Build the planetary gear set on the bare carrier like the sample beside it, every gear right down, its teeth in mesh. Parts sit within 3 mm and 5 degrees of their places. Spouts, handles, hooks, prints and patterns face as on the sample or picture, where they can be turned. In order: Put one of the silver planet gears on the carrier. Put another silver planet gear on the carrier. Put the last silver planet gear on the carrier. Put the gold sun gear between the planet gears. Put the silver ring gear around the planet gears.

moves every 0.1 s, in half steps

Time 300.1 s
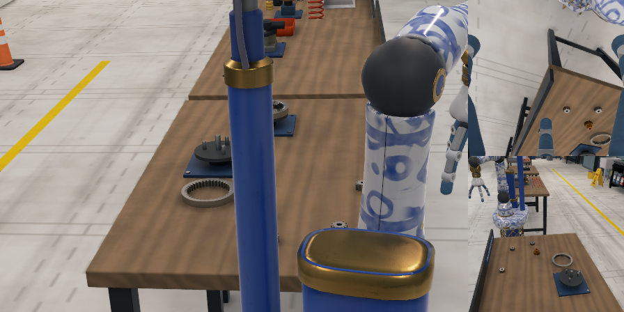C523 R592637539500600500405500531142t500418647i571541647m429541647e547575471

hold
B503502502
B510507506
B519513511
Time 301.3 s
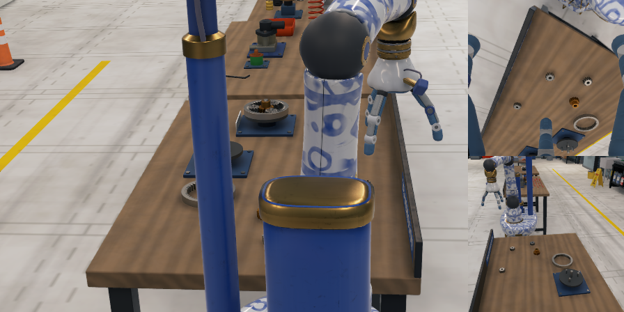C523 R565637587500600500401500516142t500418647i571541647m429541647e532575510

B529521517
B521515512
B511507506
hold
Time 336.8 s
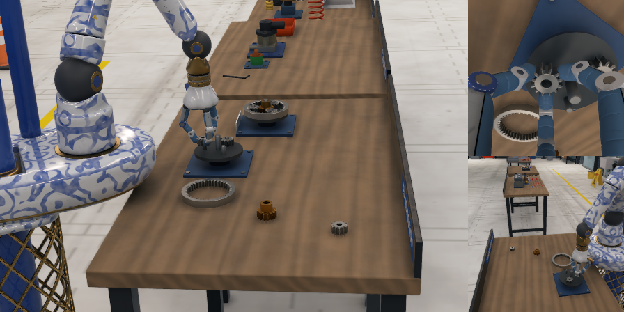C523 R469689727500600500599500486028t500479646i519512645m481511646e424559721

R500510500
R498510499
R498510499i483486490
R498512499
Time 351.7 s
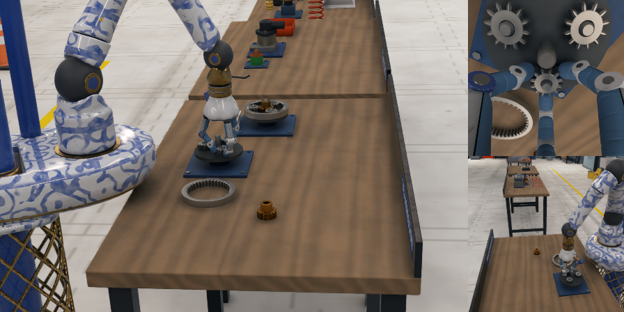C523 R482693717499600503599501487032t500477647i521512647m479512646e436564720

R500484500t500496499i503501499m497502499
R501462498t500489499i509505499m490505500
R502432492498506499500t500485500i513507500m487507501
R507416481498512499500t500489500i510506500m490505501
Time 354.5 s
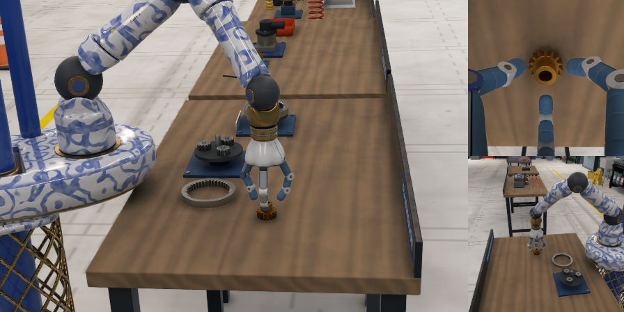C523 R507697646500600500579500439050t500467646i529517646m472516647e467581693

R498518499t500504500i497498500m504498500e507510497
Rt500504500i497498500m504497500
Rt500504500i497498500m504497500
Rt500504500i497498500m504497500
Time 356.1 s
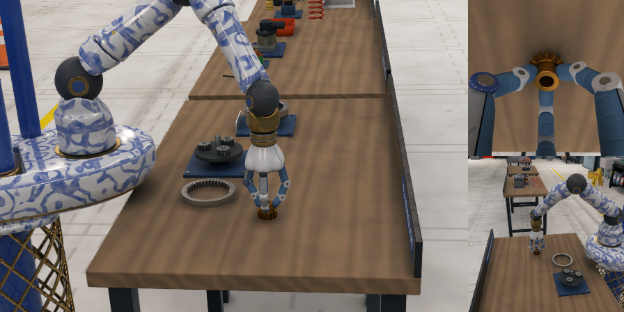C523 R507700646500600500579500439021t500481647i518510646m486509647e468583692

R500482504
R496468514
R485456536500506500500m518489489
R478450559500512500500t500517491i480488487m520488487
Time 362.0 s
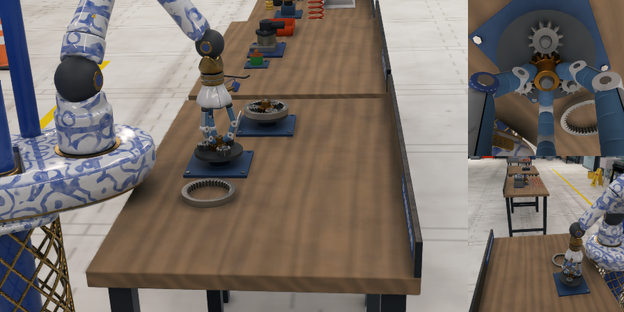C523 R478688725501600499536499407022t500480647i519510646m486508647e423566734

Rt500424492i561536495m434538495
Rt500424481i566539486m431540485
Rt500451477i544526481m455526481
Ri525515483m475514484
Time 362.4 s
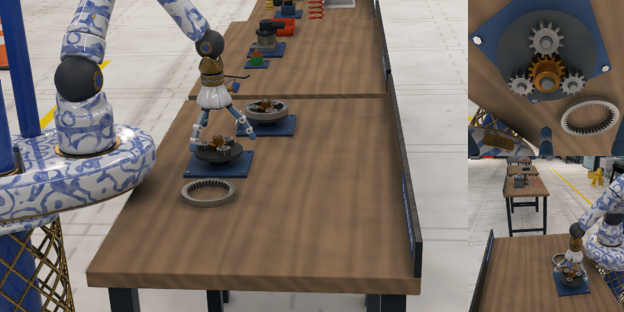C523 R478689725501600499536499407142t500398634i585549638m415549638e423566734

Rt500492493i513508489m486508489
Ri508505493
R500492500t500510507i487493509m514492509
R501478498t500516512
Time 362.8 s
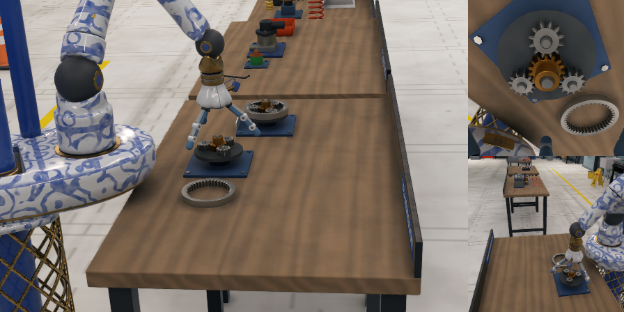C523 R478688725501600499536499407142t500398634i589551635m412551636e423566734

R498460492
R497442475m505497503
R495440450t500502501
R493462423
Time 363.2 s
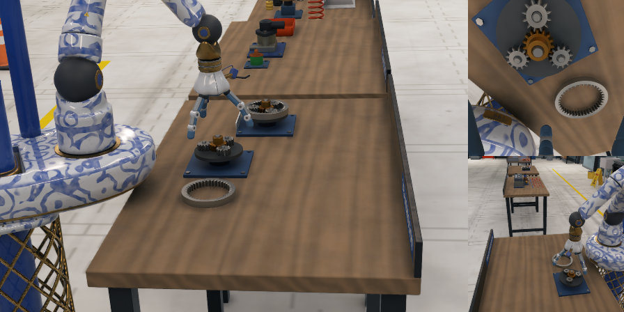C523 R478678720501600500536499407142t500408641i579546641m421546641e417560727

R490490405499498502500
R490512398
R490524398
R488530399499500502500
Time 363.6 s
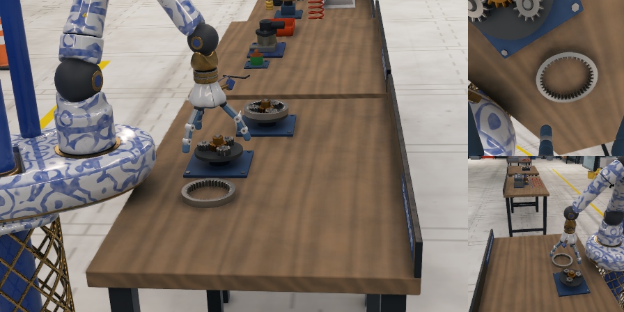C523 R475680697500600500537500407142t500409641i579546641m421546641e422557717

R490534405
R491540410
R492544425e564518480
R496542453e555520487
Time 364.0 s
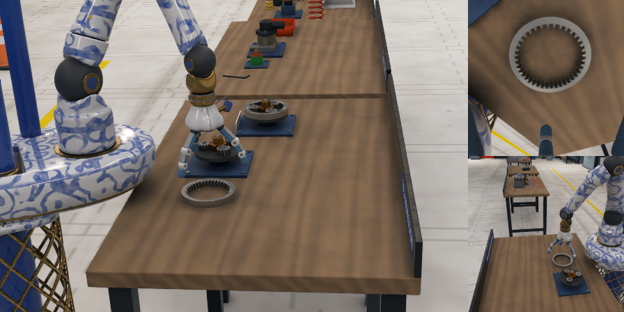C523 R473688680500600500537500407142t500409641i579546641m421546641e434559711

R497532477e539516493
R497516493500500500500e518508497
R498504499
hold
hold
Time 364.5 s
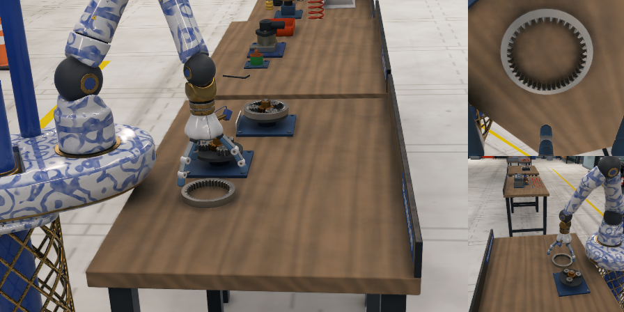C523 R473691678500600500537500407142t500409641i579546641m421546641e440561710

hold
R500514500t500502501i498499501m502499501
R501530498t500505503i496497503m505497503
R501546498
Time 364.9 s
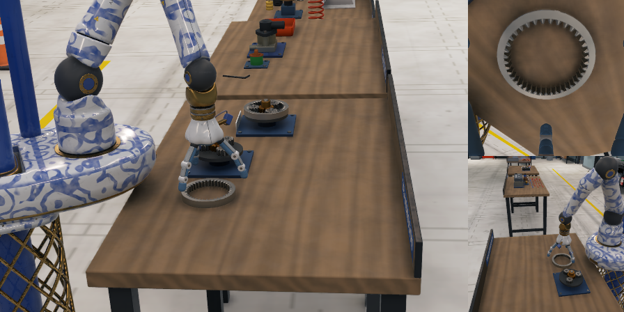C523 R473695678500600500537500407142t500412643i577544642m423544643e443563710

R500554500t500504503i496498503
R500548500t500503502i496498503m503498503
R500534500t500503502i496498503
R500518500t500504501i495497502m503498502
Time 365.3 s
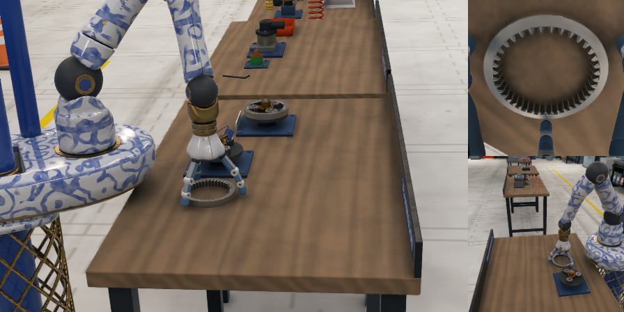C523 R473705678500600500537500407142t500416646i573542646m427542646e452568707

R500506500t500504501i494497501m506496501
Rt500504501i495497501m506496501
Rt500503500i496497500
Ri496498500m504498500
Rt500504500i496498500m504498500
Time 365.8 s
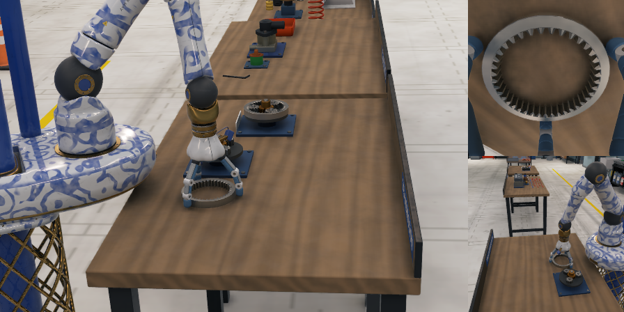C523 R473705678500600500537500407137t500421647i565537647m434538647e452568706

R500498500500498500500t500504500i496498500m504498500
Rt500504500i496498500m504498500
R500498500t500504500i501500500m501500500
Rt500504500m499501500
Rt500502500
Rt500508502i486492502m513492502
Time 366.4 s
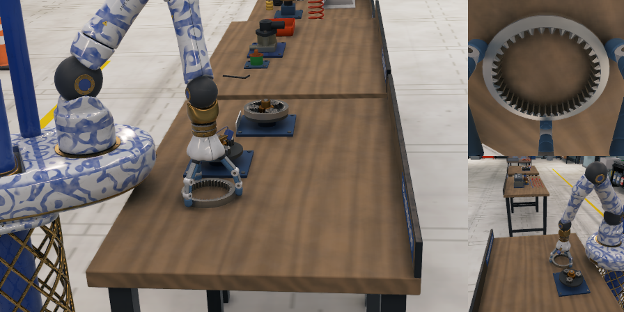C523 R473705678500600500538500407131t500427647i564537647m436537647e452568706

Rt500520503i471483502m529483502
R500494500t500531502i457476498m543475498
R500482500t500531501i459477498
R501462503m541477498
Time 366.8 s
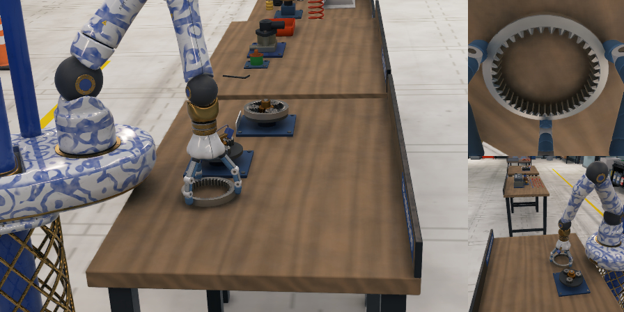C523 R473703678500600500537500407125t500429647i561535647m439535647e451568706

R500436507
R502416520500502500500i460476498
R505412543500504500500
R507422565
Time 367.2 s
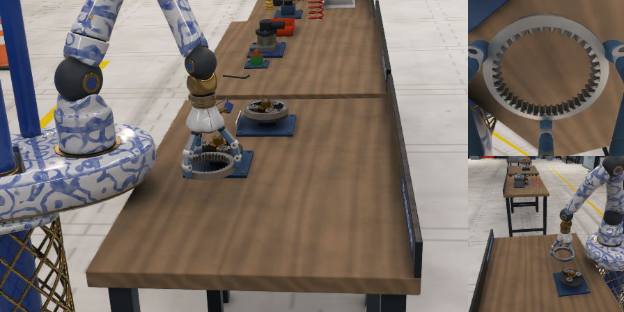C523 R474687684500600500536500407125t500429648i561535647m439536647e435560711

R509444582500504500500e428488538
R512460596e444498543
R513468602500504500500e455502540
R512472601m540475498e460506534
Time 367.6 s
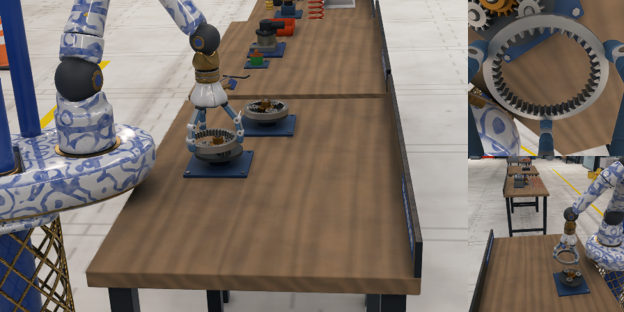C523 R476679704500600500533500406125t500429648i561535647m439536647e422558720

R510476602500502500500e467510536
R511490598500502500500e481516540
R510516583e501524545
R507538562503502499500e515530542
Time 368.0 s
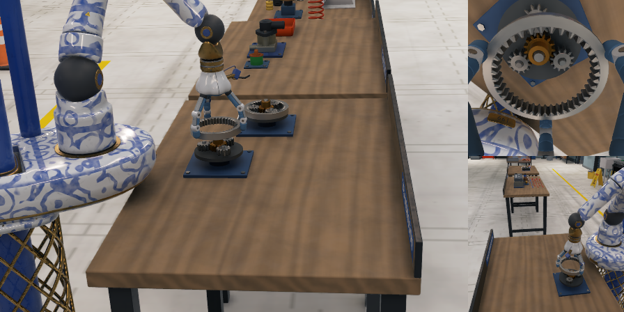C523 R478680723500600499532499405125t500429647i561535647m439535647e418561729

R502544532503502499500e522528530
R501534510e523518516
R501516498500502500500e514506504
Re505500499
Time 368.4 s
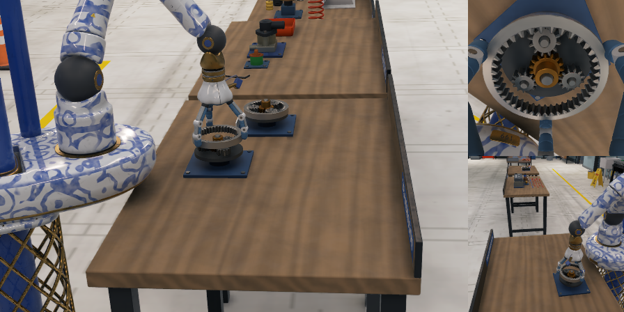C523 R479686726500600499531499405125t500429647i561535647m439535647e422566734

hold
hold
hold
R501500498500498500500
R501504498500496500500
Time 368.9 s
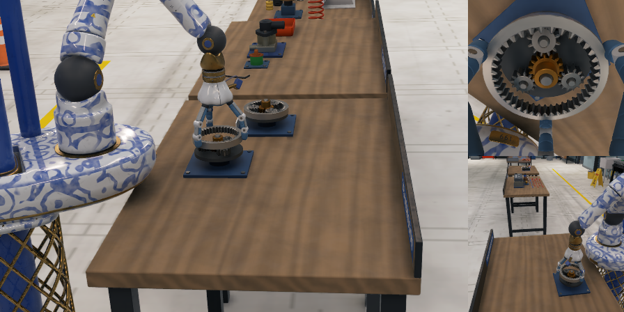C523 R479687725500600499531499405125t500429647i561535647m439535647e422566734

R501506498i460475498
R500508500
R500508500
R500506500
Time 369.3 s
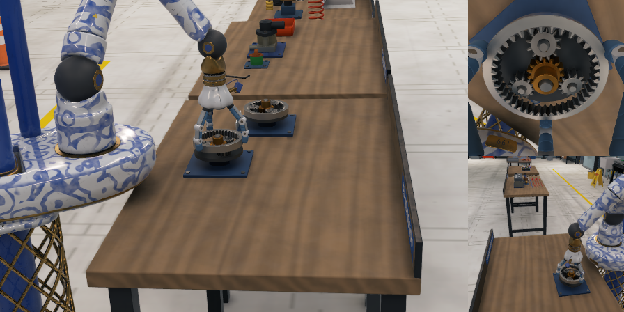C523 R479689726500600499532499405125t500429647i561535647m439535647e424567735

R498506499
R498508499
R500508500
R500506500
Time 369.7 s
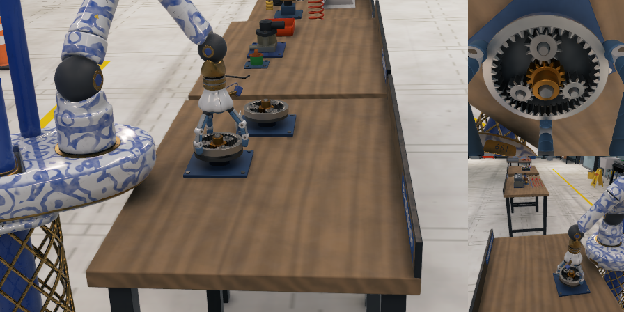C523 R479692726500600499532499405125t500429647i561535647m439535647e426568735

R501506498
R499506497
R500506500
R500506500
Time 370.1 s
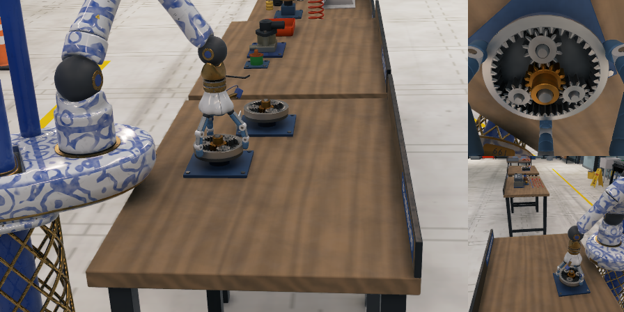C523 R479693725500600500532500405125t500429647i561535647m439535647e427568735

R500506500
Ri461474498m540474498
R500496500500500500500
hold
hold
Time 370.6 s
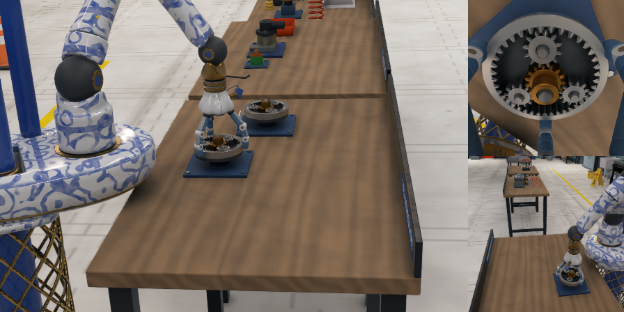C523 R479693725500600500532500405125t500428647i562534647m439535647e427568735

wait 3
R498500499t500518502i476485502m524484502
Rt500503501i496497501m504497501
Rt500499500i501500500m499500500
Rt500499500i501501500m499501500
Rt500499500i501501500m499501500
R500500500t500498500i502501500m498501500
Rt500494500i506504500m493504500
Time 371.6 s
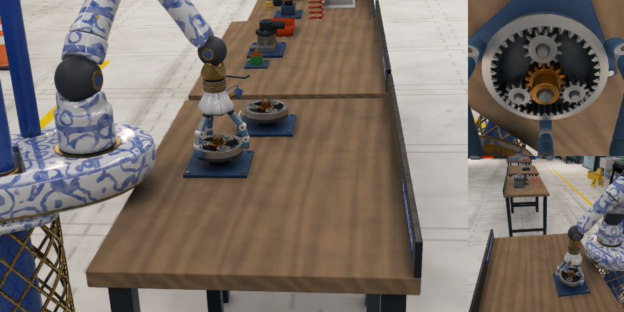C523 R479693725500600500532500405133t500424647i565536647m436537647e427568735

R500498500t500489498i511507497m489507497
R500486500t500485494i513509494m487508494
R500468500i509506495
R500444500
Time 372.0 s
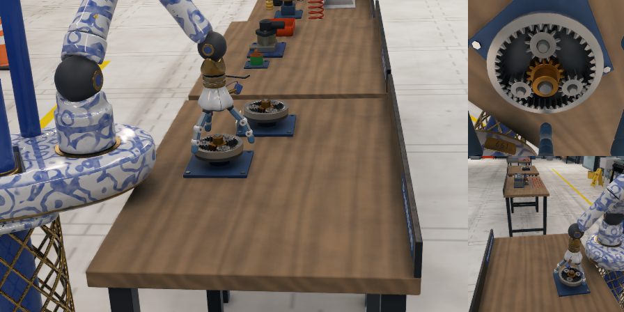C523 R479690725500600500532500405142t500410642i577544643m423544643e425567734

R500424500t500498499
R500410500
R500406500t500501500
R500424500
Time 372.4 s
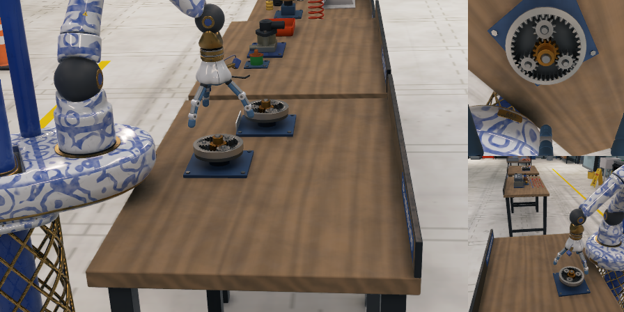C523 R479670725500600501532500405142t500409641i579545642m421545641e415559726

R502448501497500501500e473486483
R502474501e486496496
R500490500e495500501
hold
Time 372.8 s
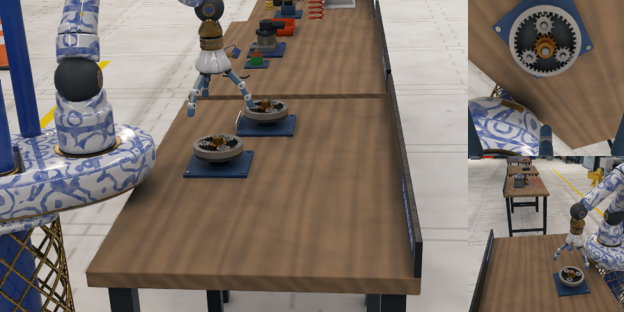C523 R479665725500600499532499405142t500409641i579545642m421545641e411557723

hold
hold
hold
hold
